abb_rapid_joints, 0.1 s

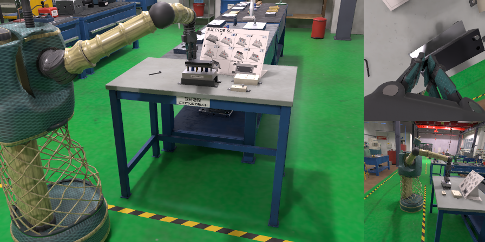R joints 124 40 52 86 114 77 57, 847 -293 157, 5 -2 -100, -36 -93 0, 11. Torso joints 552. Base. Camera -621 -1765 706, 62 66 -42, 72 -69 -3
MoveAbsJ [124.2,39.8,51.9,86.3,114.2,76.9,56.9], vmax, fine, tool0;
g_MoveTo 10.8;
Set_torso [552.4];
Set_base [0.0,0.0,0.0];

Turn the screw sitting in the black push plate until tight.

MoveAbsJ [124.4,39.7,51.7,86.3,114.4,76.9,58.8], vmax, fine, tool0;
g_MoveTo 0.3;
